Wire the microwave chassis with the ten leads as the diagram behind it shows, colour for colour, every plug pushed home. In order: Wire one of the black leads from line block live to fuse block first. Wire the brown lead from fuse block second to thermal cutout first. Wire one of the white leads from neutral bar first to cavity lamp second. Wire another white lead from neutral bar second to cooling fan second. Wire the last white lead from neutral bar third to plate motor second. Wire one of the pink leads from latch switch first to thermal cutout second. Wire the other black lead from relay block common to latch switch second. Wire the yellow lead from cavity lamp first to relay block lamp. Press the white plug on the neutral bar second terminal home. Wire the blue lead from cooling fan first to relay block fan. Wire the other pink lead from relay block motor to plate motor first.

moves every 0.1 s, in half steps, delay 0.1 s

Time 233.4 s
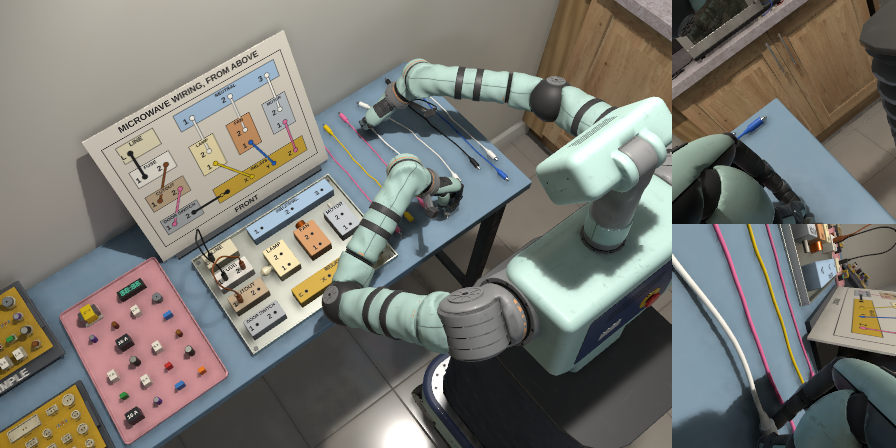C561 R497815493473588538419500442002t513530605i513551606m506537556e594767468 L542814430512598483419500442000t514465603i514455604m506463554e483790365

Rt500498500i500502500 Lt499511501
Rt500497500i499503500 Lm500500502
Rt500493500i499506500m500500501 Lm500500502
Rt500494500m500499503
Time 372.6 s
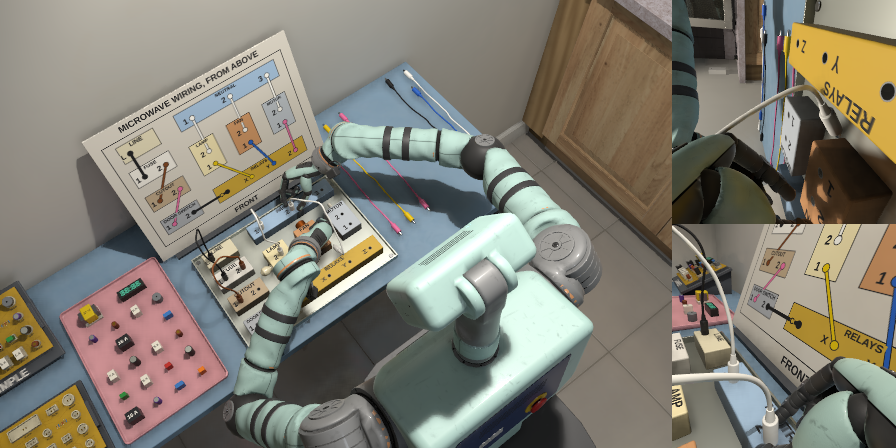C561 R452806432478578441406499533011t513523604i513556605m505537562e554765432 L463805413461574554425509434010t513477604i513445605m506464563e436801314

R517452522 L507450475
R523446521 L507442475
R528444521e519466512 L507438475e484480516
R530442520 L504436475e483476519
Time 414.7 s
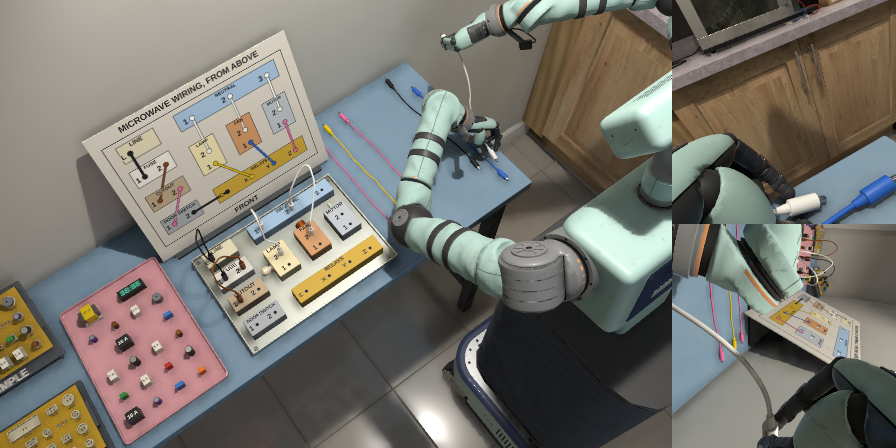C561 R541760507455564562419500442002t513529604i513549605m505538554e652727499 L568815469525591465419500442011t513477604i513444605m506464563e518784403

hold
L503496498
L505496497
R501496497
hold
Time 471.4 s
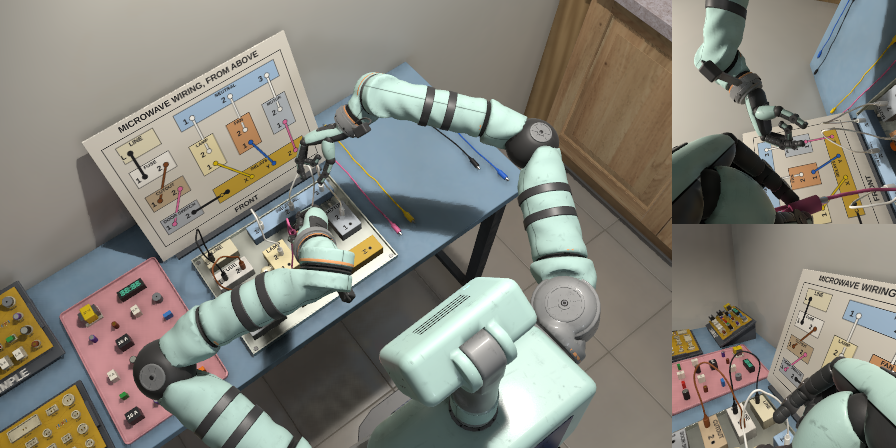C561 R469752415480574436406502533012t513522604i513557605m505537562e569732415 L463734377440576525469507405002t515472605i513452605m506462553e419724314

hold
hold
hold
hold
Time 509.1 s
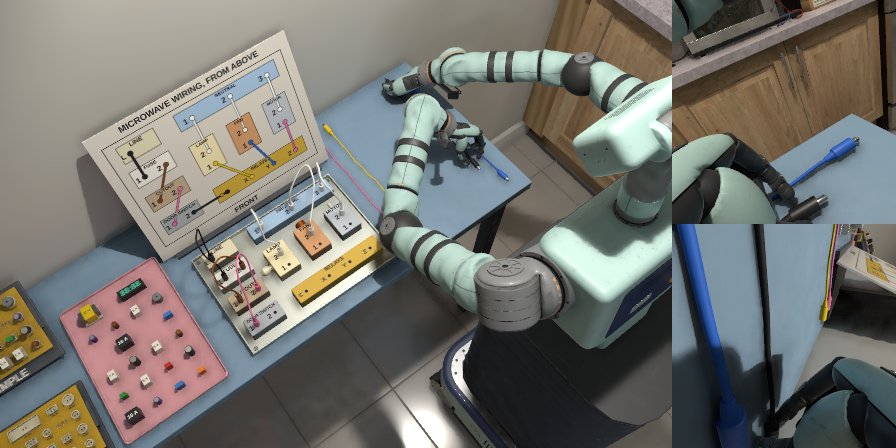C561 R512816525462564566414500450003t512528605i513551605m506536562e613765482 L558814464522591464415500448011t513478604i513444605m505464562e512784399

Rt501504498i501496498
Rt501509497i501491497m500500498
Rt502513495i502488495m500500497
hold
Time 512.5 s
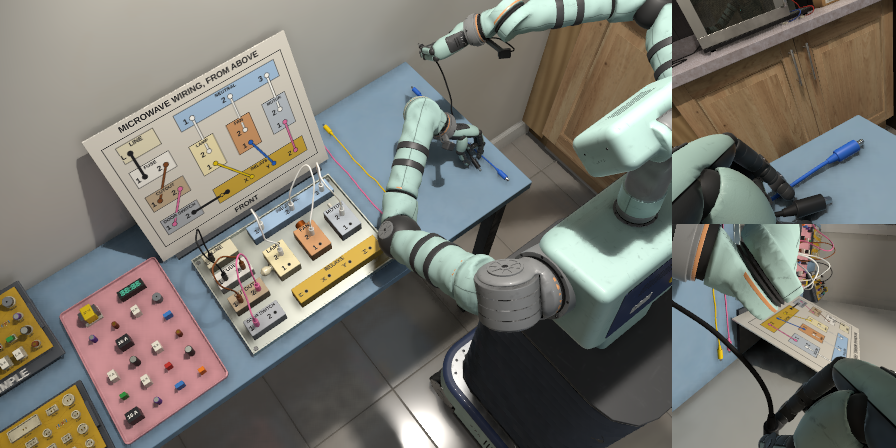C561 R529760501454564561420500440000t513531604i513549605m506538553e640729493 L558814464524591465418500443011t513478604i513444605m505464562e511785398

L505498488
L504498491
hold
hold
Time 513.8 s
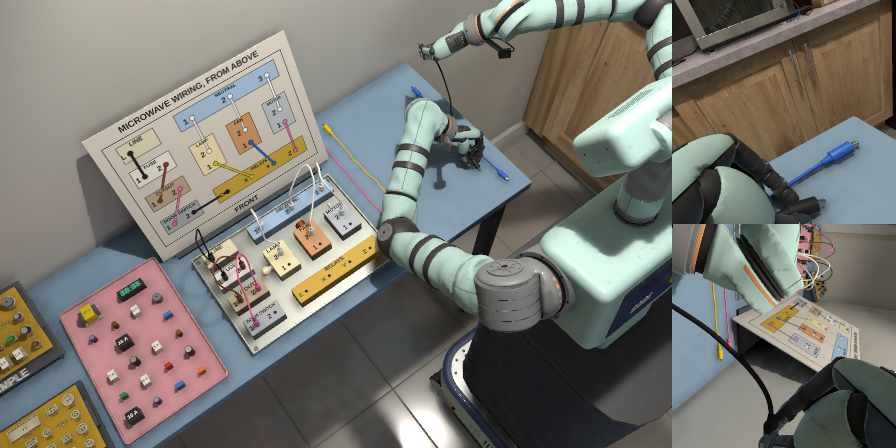C561 R530760501454564561420500440000t513531604i513549605m506538553e640729493 L558814463524591465418500443003t513472604i513450606m505463562e511786397

Lt501492498i502508497m500500497
Lt501489497i501509497
Li501508497
Lt501489497i501509497m500500497
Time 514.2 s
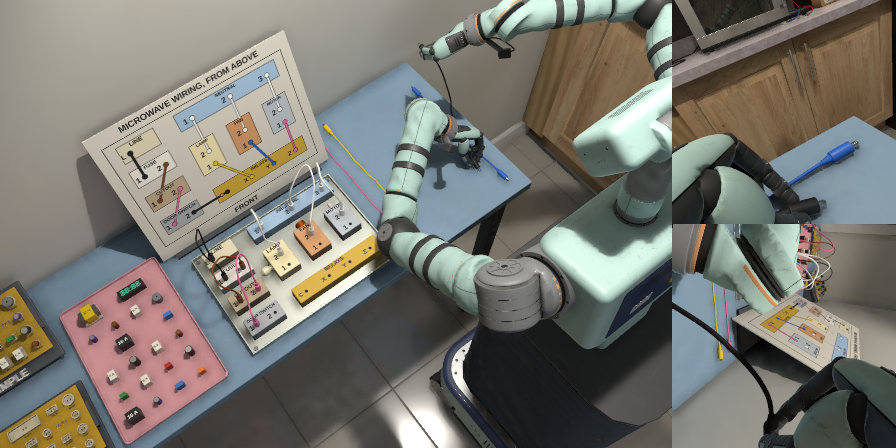C561 R530760501454564561420500440000t513531604i513549605m506538553e640729493 L558814463524591465418500443001t513472604i513452605m505463560e511786397

hold
Lm500500497
R502496496 L499494498t501490497i502510497
R506496490497502499500 L496478500503498501500m500500497
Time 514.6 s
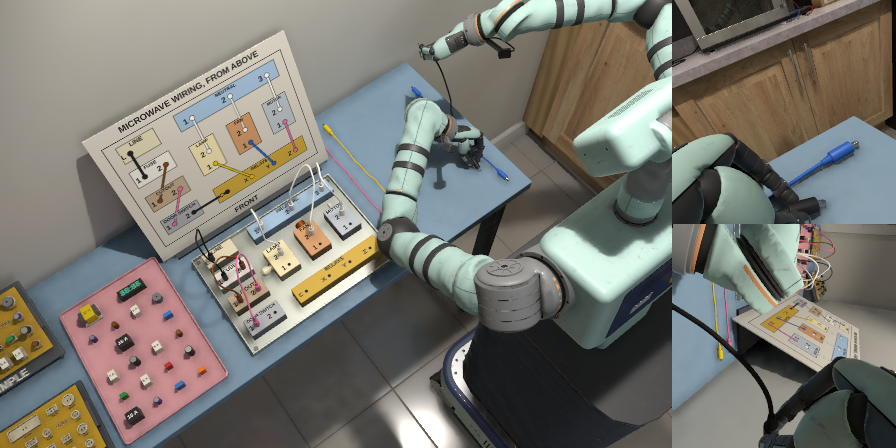C561 R530760501454564561420500440000t513531604i513549605m506538553e640729493 L558814463524591465418500443001t513471604i513451605m505463557e511786397

R509496483492504498500 L490462503505498504500
R510496481485506497500 L487456501508498507500
R508496482477510497500 L483458498512498509500i501510496m500499498
R505496481473512497500 L482460496514498513500
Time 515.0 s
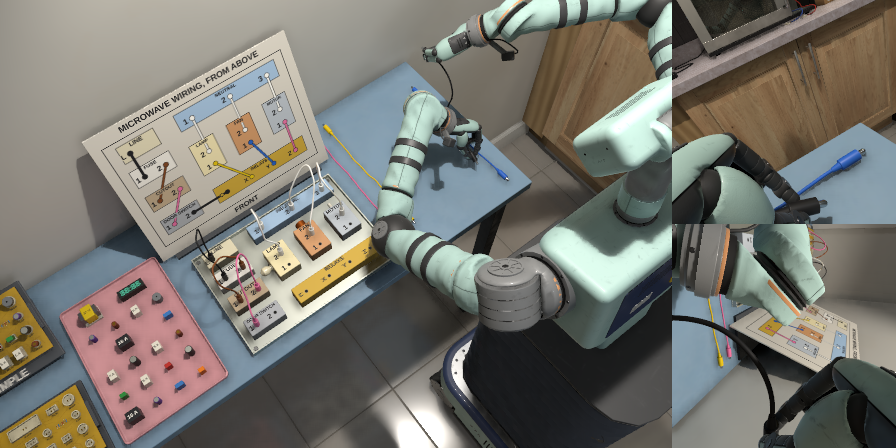C561 R531760498457570557418496443000t513531604i513549605m506538553e641728493 L556807464521593470419500441001t513471604i514451606m505463554e508783397

R505494484470512496500 L479462496515498514500
R505494484468514495500 L479464496517496513500
R506496483468514495500 L479462496517496513500e485492490
R506496483468514495500 L479462496517498513500
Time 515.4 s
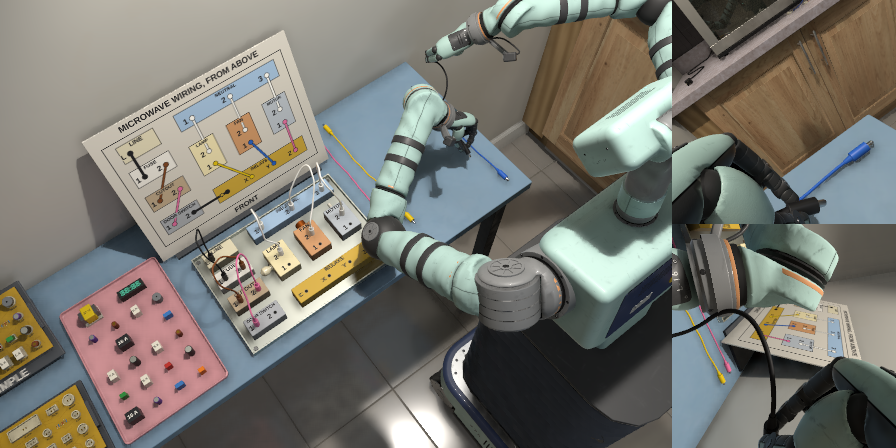C561 R533760494464583543412486454000t513531604i513549605m506538553e641726492 L551799464511598483421499439001t513471604i513452605m505462553e503779395

R506494485468514495500 L481464495518498515500
R506496485468514495500 L479464496518496515500
R507496484468514495500 L479464496515496514500
R507496484469514494500 L481464495515498514500
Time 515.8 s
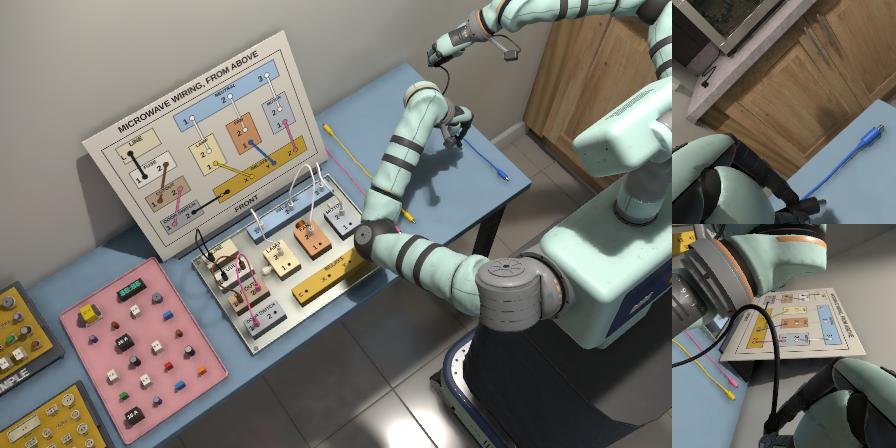C561 R534760491471593524407479469000t513531604i513549605m506538553e641726492 L546792464500600496422498437001t513471604i513452605m505462553e499777392

R506496485469514494500 L481464495518498515500
R506496485468514495500 L479464496518496515500
R507498484469514497500 L479464496517496513500
R507498484469514497500 L481466495515498514500
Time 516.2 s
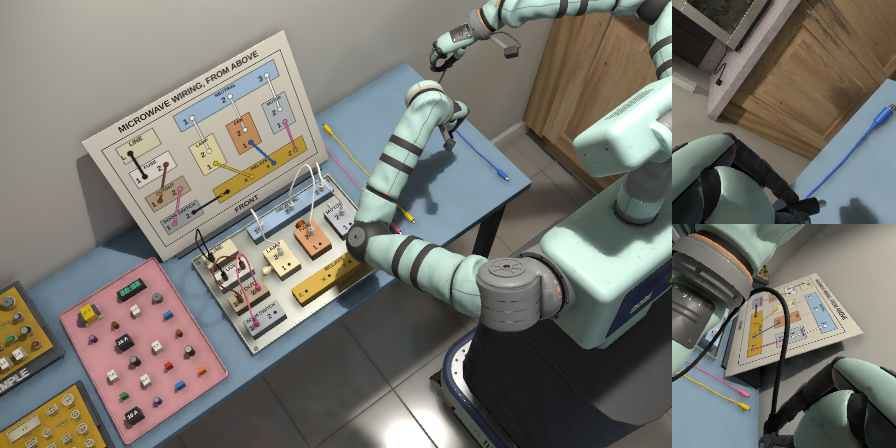C561 R535760487476597503404477484000t513531604i513549605m506538553e641726492 L540784464489599509424498435001t513471604i513452605m505462553e495773390

R506498485468514495500 L481466495516498516500
R507498487468514495500 L479464496518496515500e493496492
R508498486468514495500 L479464496518496515500
R508498486468514495500 L479466496516498516500
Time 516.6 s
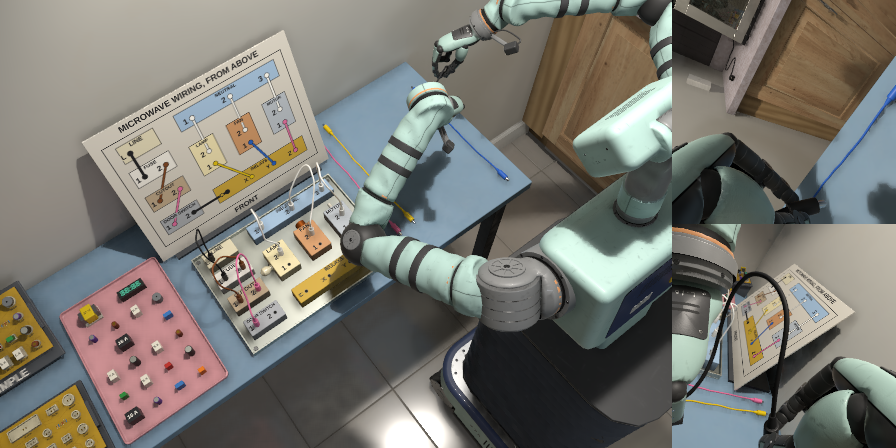C561 R537760484479596481402478501000t513531604i513549605m506538553e642727492 L535777464478595522426498433001t513471604i513452605m505462553e493771388

R507498484468514495500e503502501 L479466496518498515500
R507498484468514495500 L481466495518496515500
R507500484468514495500 L481466495517496513500
R507500484468514495500 L479464496517496513500
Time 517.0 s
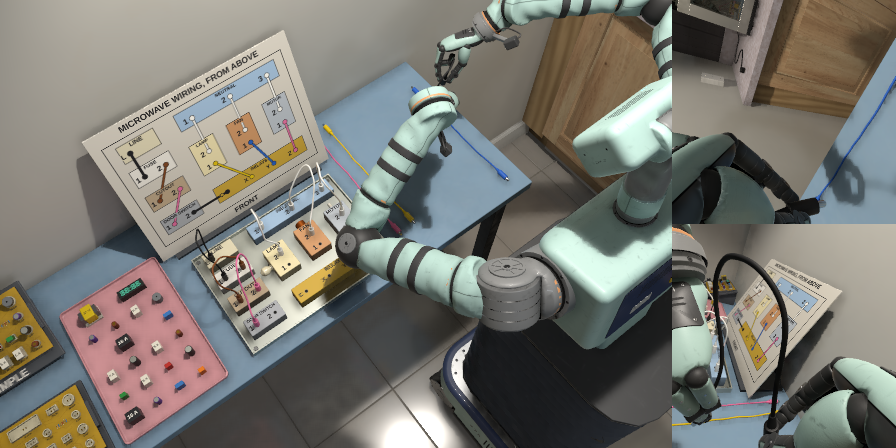C561 R538761480479589460403484516000t513531604i513549605m506538553e644727493 L530770463466588534428498431001t513471604i513452605m505462553e491769386

R507500484468514495500 L479466496516496516500
R508500486468514495500 L479466496516496516500
R508500486470514496500 L482468496517498513500
R506498490482508496500 L489480497511498507500
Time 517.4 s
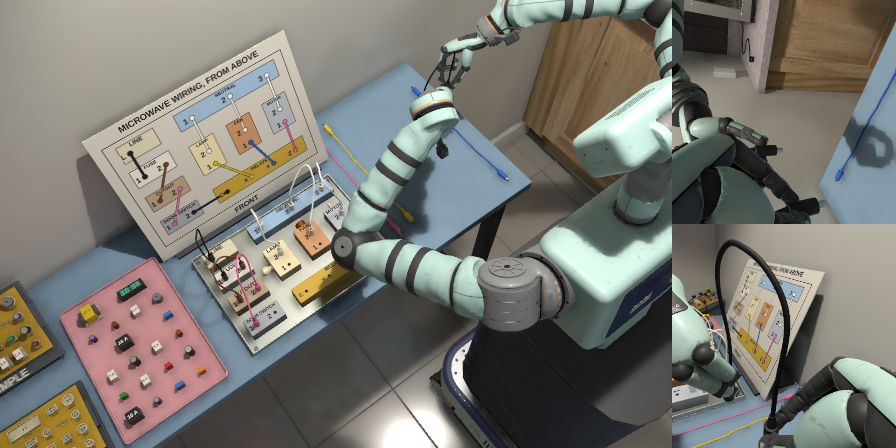C561 R540761477476577441405493530000t513531604i513549605m506538553e646729493 L525762463456579543430500429001t513471604i513452605m505462553e489767384

R503498494495502498500
R501498497 L501496497501500502500
hold
hold
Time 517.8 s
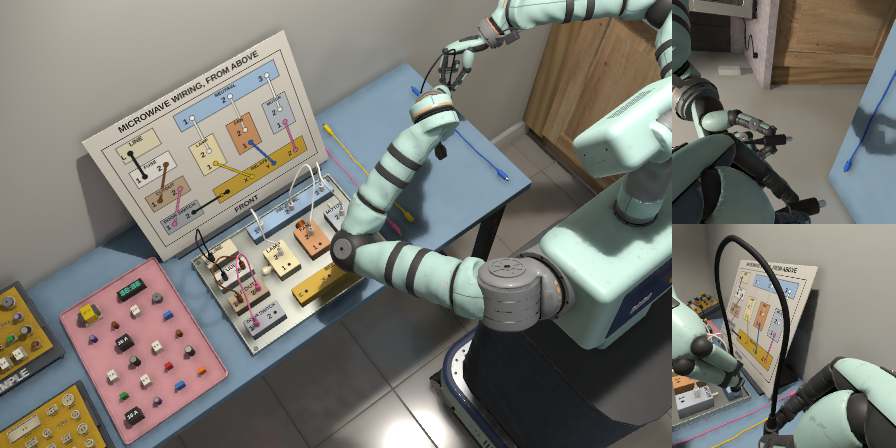C561 R540761476475574438406496533000t513531604i513549605m506538553e647730493 L524761463453576546430500428001t513471604i513452605m505462553e488767383

hold
B500502500
B498507500
B496515500
B494523499
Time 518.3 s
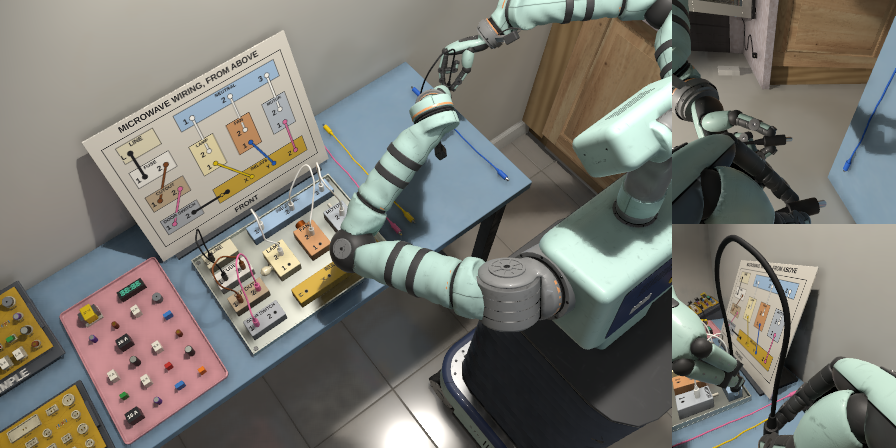C561 R539761476475574438406496532000t513531604i513549605m506538553e646730492 L524761463453576545430500428001t513471604i513452605m505462553e487767382

B492531499
B490538500
B488545500
B487550499
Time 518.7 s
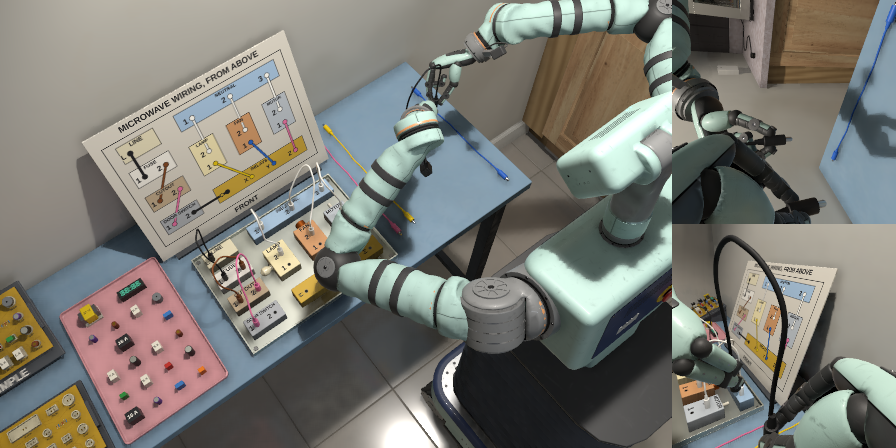C561 R531761465475574438406496533000t513531604i513549605m506538553e637729482 L515761452453576546430500428001t513471604i513452605m505462553e478767371

B486555499
B485559499
B484563499
B483565499
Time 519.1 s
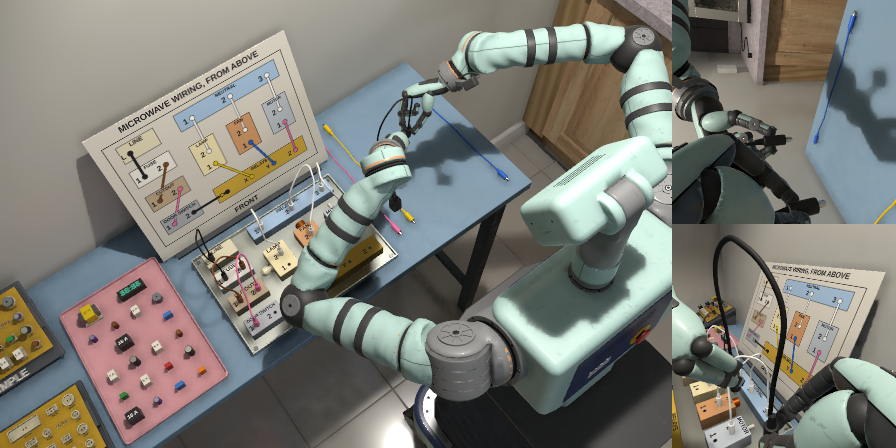C561 R515761446475574438406496533000t513531604i513549605m506538553e622730462 L499761433454576546430500429001t513471604i513452605m505462553e463767353

B482566499
B482567499
B483566499
B484564499
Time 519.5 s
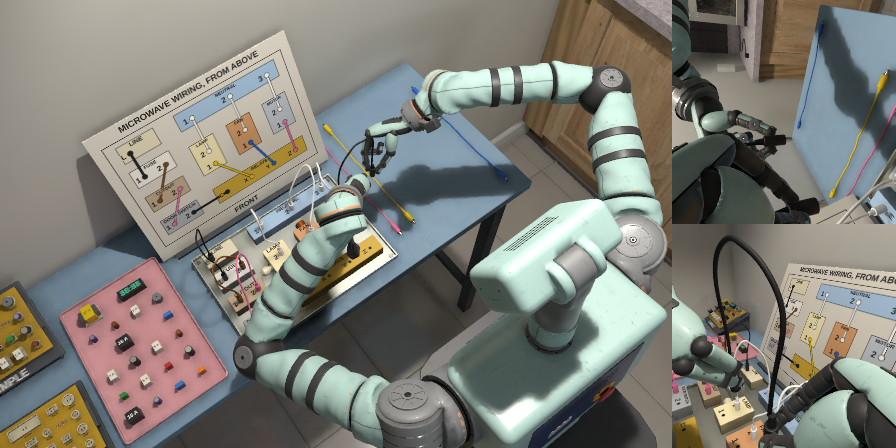C561 R496761422475574438406496533000t513531604i513549605m506538553e603730439 L480761410454576546430500429001t513471604i513452605m505462553e443767329

B484562499
B485559499
R503496498 B486554499
B487549499
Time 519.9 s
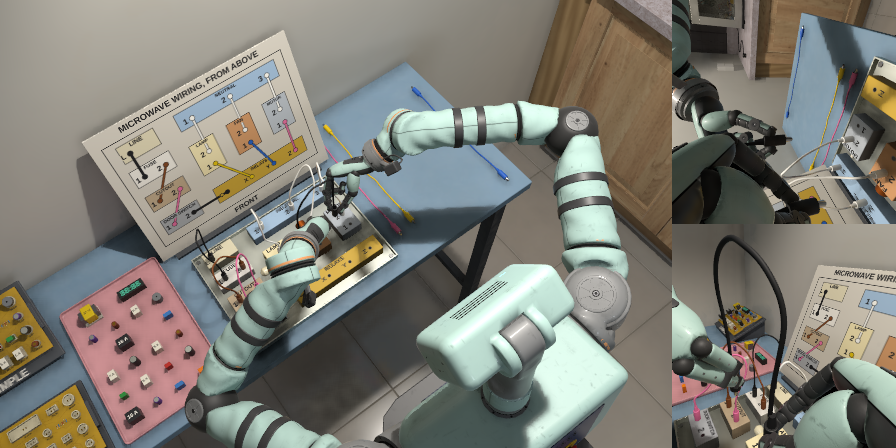C561 R477761401475574438406496533000t513531604i513549605m506538553e584730417 L461761388454576546429500429001t513471604i513452605m505462553e425767308

B489543499
B491536499
B492529500
B494522500
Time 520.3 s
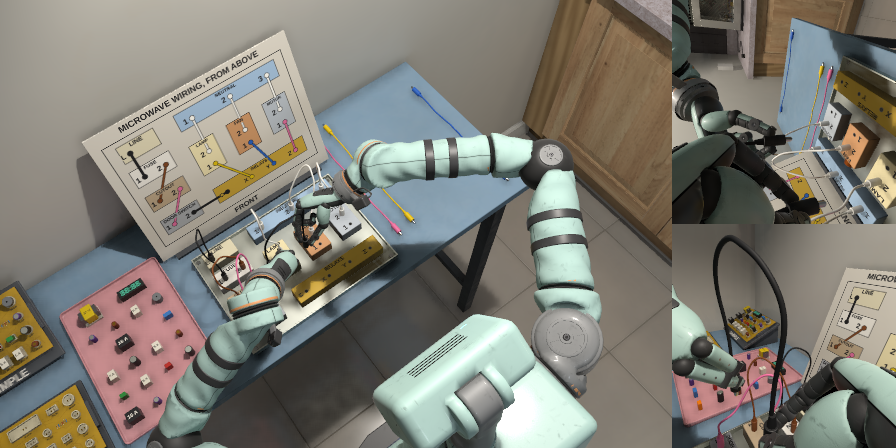C561 R464761385475575438406496534000t513531604i513549605m506538553e572730401 L448761372454576546429501429001t513471604i513452605m505462553e412767293

B496514500
hold
hold
hold
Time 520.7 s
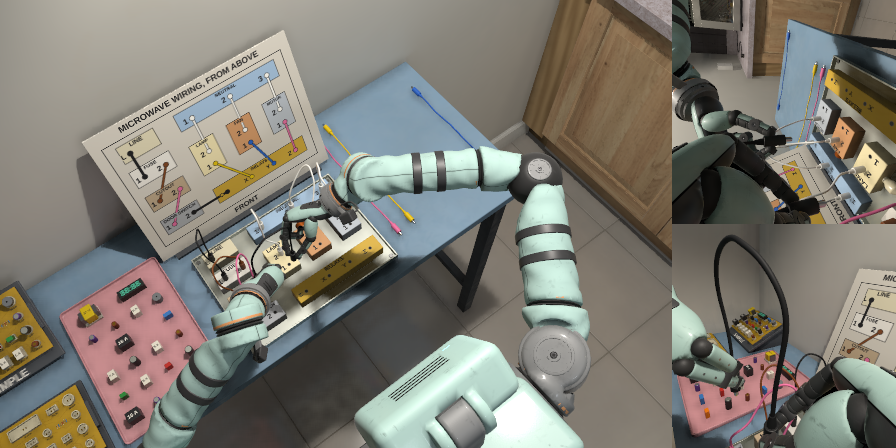C561 R460761380475575438406496534000t513531604i513549605m506538553e568730396 L444761367454576546429501429001t513471604i513452605m505462553e408767288

hold
hold
hold
hold
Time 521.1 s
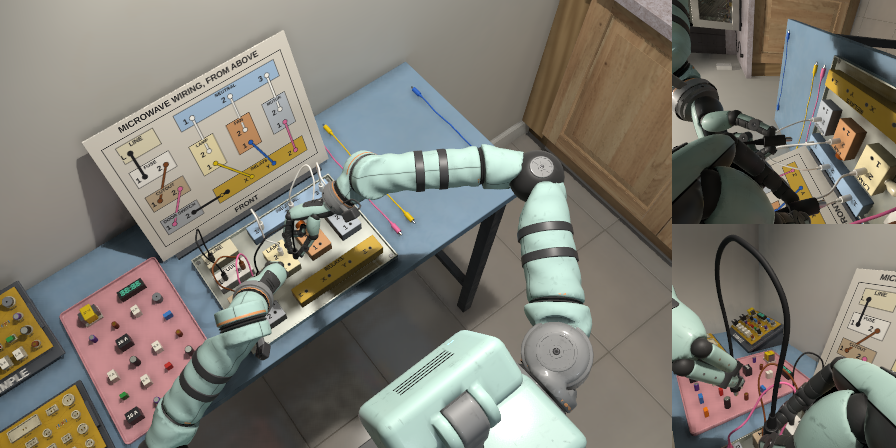C561 R461761381474574438406496534000t513531604i513549605m506538553e568730396 L445761368454576546429500429001t513471604i513452605m505462553e408767288

hold
R503542501502500499500 L503542501
R502586499502500496500 L500586500499500498500
R501600497502500496500 L499598498498500497500
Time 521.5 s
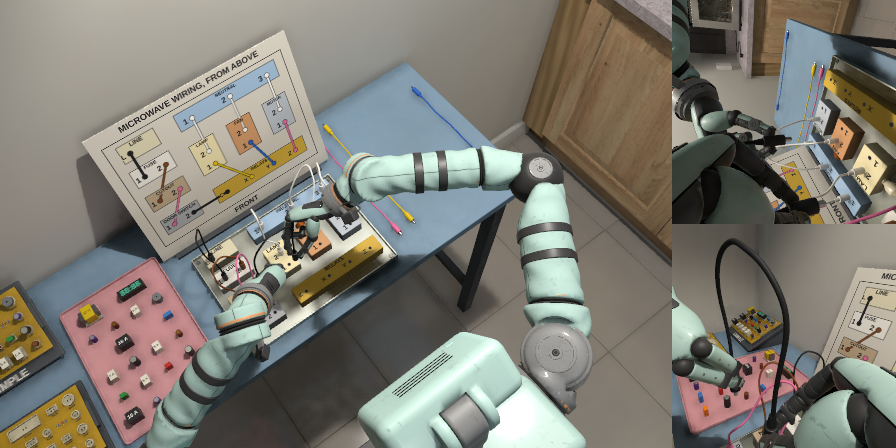C561 R461765380475575439406496534000t513531604i513549605m506538553e567731396 L445765368454576546429500429001t513471604i513452605m505462553e408770287

R501598497503500498500 L499596498e527576466
R501594497503500498500 L502594499499500498500e530572467
R502586499503500498500 L503588498499500498500e527560466
R503576498502500496500 L501576497e523546471
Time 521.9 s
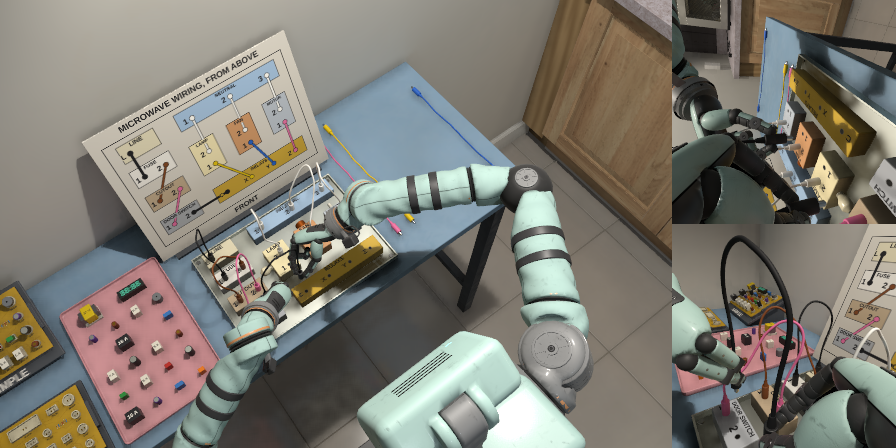C561 R460787381477576440406498533000t513531604i513549605m506538553e566743397 L444787368456577545429501429001t513471604i513452605m505462553e413786279

R503560498 L501560497499500498500e518534476
R501532497502500499500t503512496i503486495 L501532497
L502508499
hold
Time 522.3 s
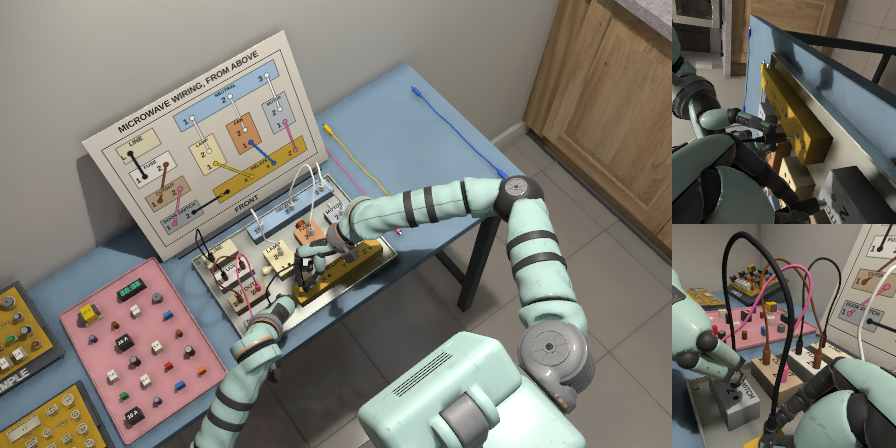C561 R461801381478577441406499533001t513530604i513549605m506538553e564750397 L444801368457578544429501429001t513471604i513452605m505462553e417794273

hold
R502498499 L501496497
hold
R502498499502500499500 L502498499
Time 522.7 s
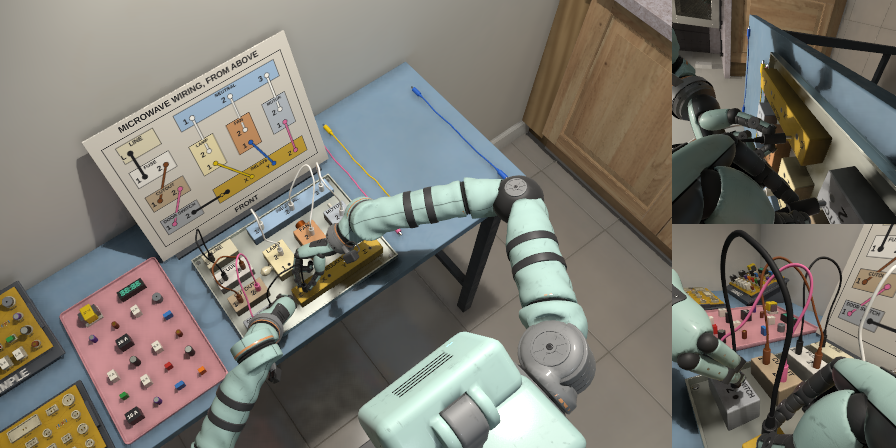C561 R461801381478578441406499533001t514530604i515549605m506538553e564750397 L444801368457578544429501429001t513471604i513452605m505462553e417794273

R501502502505500497500 L504502500498500501500
R502502503507500496500 L504502500497500502500
R503500501
hold
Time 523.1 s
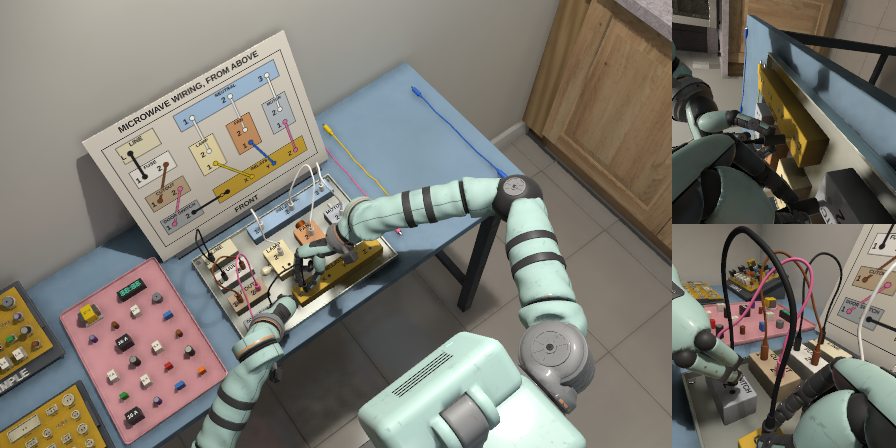C561 R461802382480580443406500533001t514530604i515549605m506538553e563749397 L445802368456579543429499429001t513471604i513452605m505462553e417794274

hold
hold
R501496497499500498500
R500496496 L503498498
R500498496 L503502498
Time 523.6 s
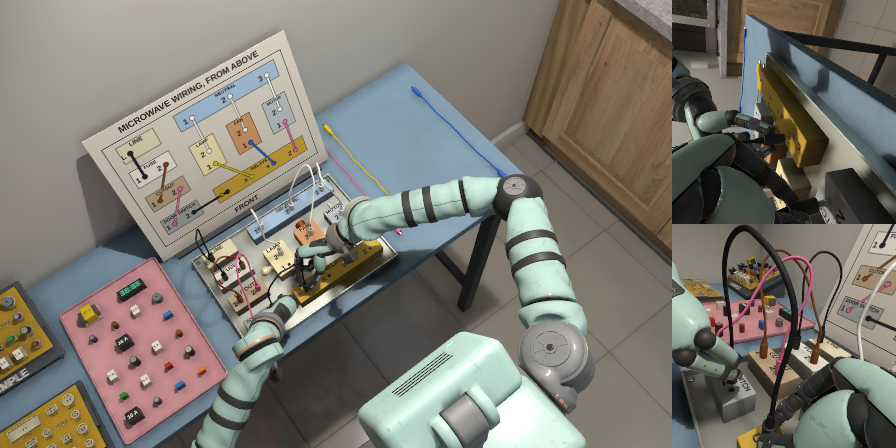C561 R461802382480580443406500533001t514530604i515549605m506538553e563748397 L445802368456579543429499429001t513471604i513452605m505462553e417794274

R501502497 L501504497
R501504497 L501504497
R501504497 L501504497
R503504498 L501504497
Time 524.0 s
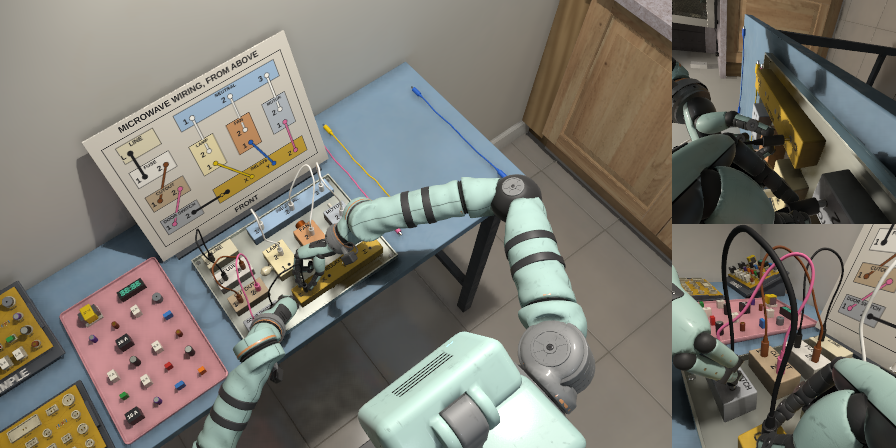C561 R461803381480580443406501533001t514530604i515549605m506538553e563749397 L445803368456579543429499429001t513471604i513452605m505462553e418794274

R503504498 L499504498
R502504499 L499506498
R502506499 L499506498
L499506498
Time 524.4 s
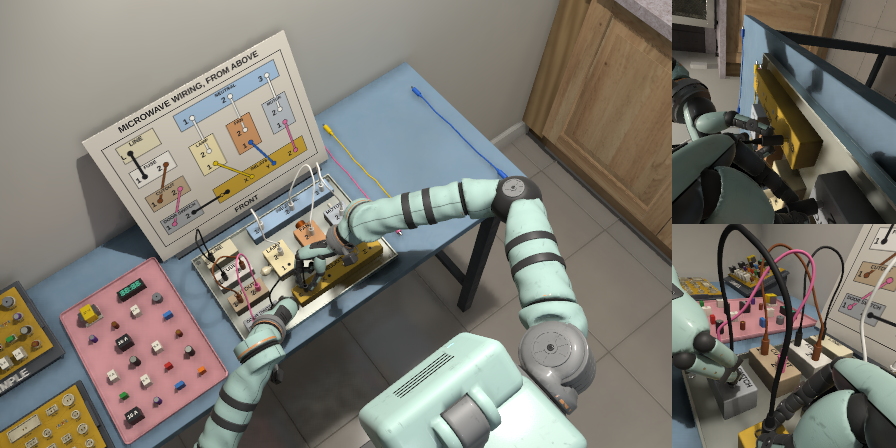C561 R461803381480580443406500533001t514530604i515549605m506538553e563750397 L445804368456578543429499429001t512471604i513451605m505462553e418795273

hold
hold
L497502499
hold
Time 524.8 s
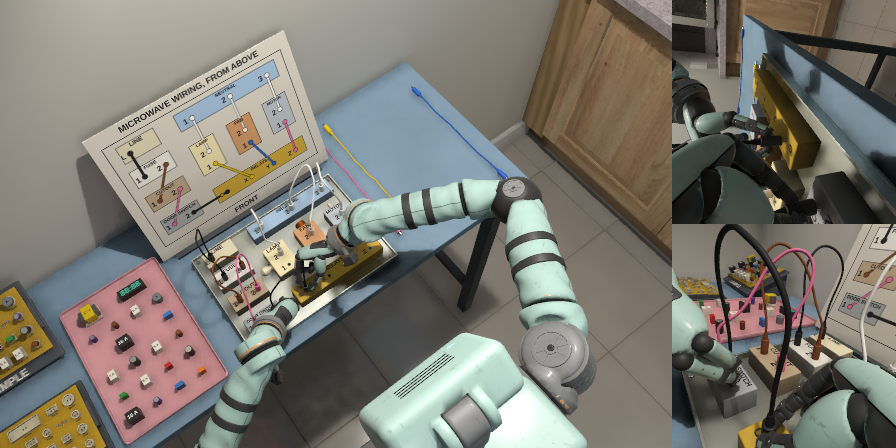C561 R461804381480580443406500533001t515530604i515549605m506538553e563750397 L445804368456578544429499429001t511471604i513451605m505462553e418795273

Lt503488496i502511496
R502506499 L497504499t503487495i502512495
R502508499 L496506498i502513495
hold
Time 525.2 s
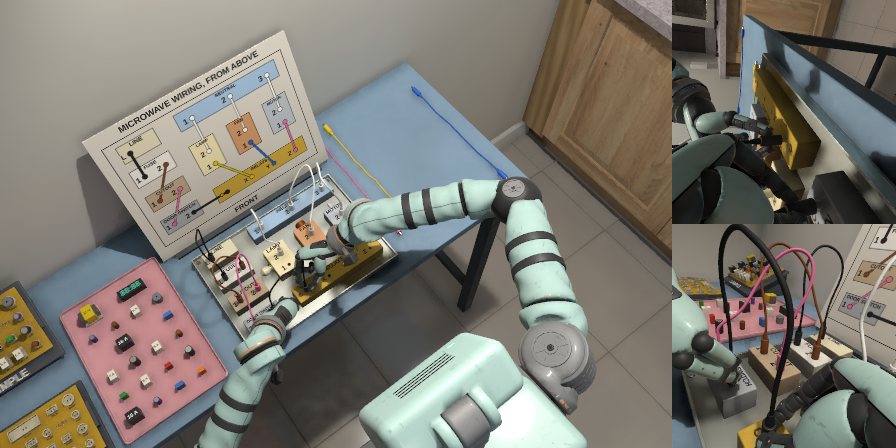C561 R461804382480580443406500533001t515530604i515549605m506538553e563750397 L445804368456579544429499429001t511470604i513451605m505462553e418795273

Lt504488496
hold
hold
L497506499t504485495i503516494
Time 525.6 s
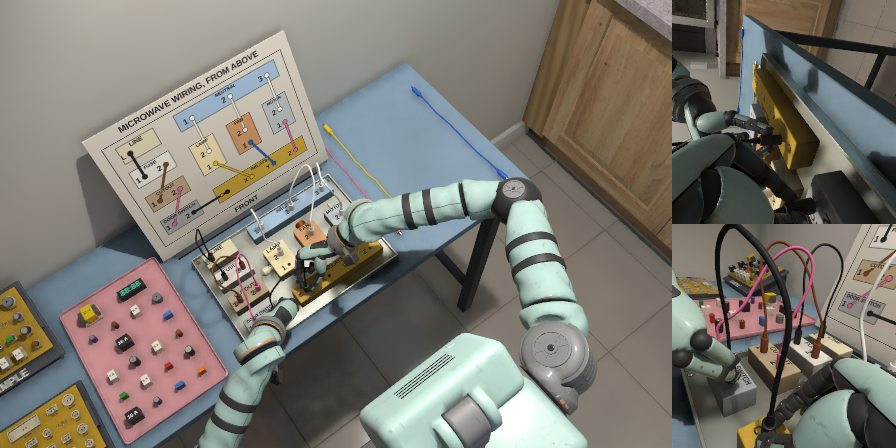C561 R461804382480580443406500533001t515530604i515549605m506538553e563751397 L445804368456578544429500429001t511470604i513451605m505462553e418795273

L497508499t505479491i504523490
L497510499t505478490i504523489
L497512499t505478490i504524488
L496514500
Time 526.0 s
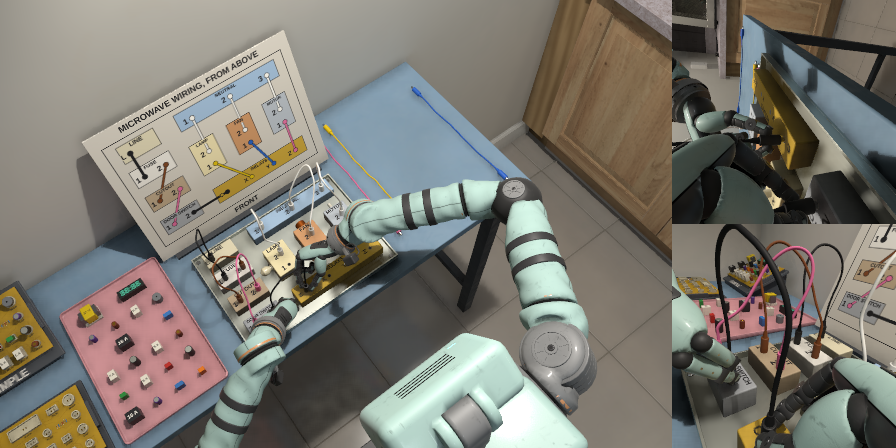C561 R461804382480580443406500533001t515530604i515549605m506538553e563751397 L445805368456578544429500429000t511469603i514451605m505462553e418795272

R499504498 L496514500
L495516498
L495514498
Lt508479490
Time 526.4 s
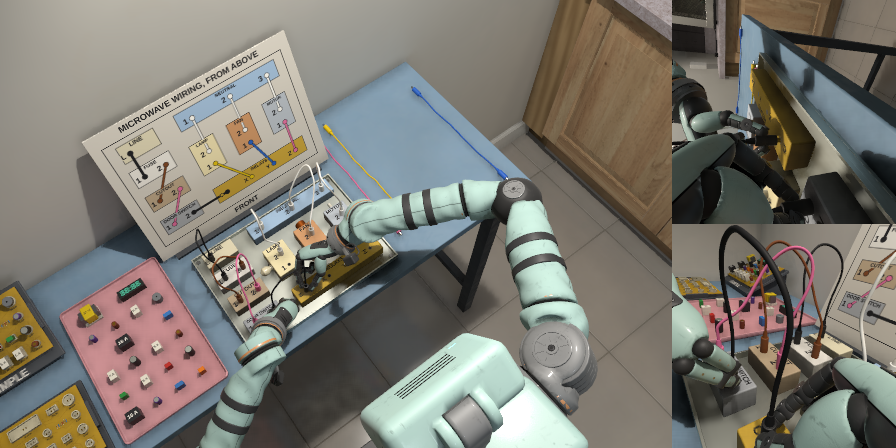C561 R461804382480580443406500533001t515530604i515549605m506538553e563751397 L445806368456578544429500429000t510468603i514451605m505462553e418796272

hold
L495510498
hold
Lt509481492i504522490
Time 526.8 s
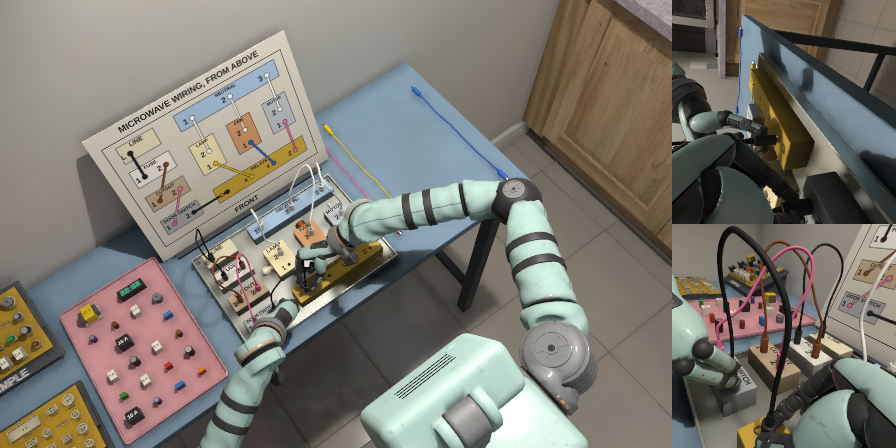C561 R461804382480580443406500533001t515530604i515549605m506538553e563751397 L445806368456578544429500429000t510468603i514451605m505462553e418796272

R499500498 L498504501t508483493i503520491
R497498499t499509497i500489496 L499498503t508485495i503518493
R497498499t500503499i500496499 Lt508485495i503516494
Rt500499500i500501500 L500500500t507486495i503515494
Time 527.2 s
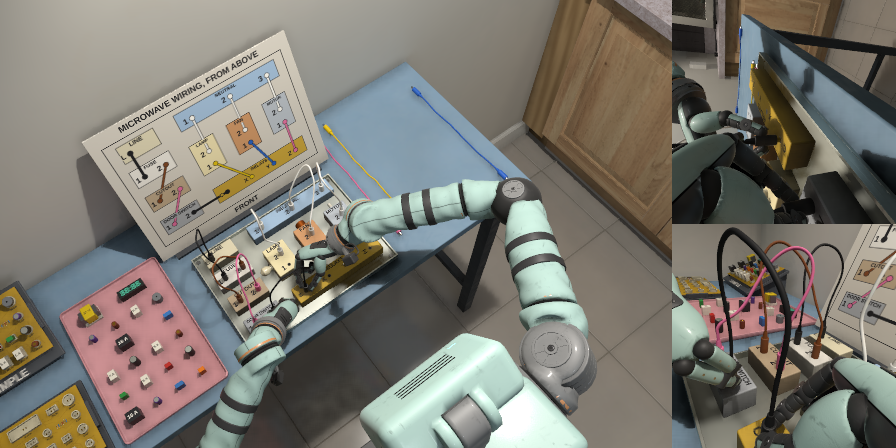C561 R461804382480580443406500533001t515530604i515549605m506538553e563750397 L445806368456579544429499429000t512470603i513451605m505462553e418796273

Rt500499500i501502500 Lt506486495i502514495
Rt500499500i500502500
R501498497t500498500i500502500 Lt505487496i501513495
Rt500497500i500503500
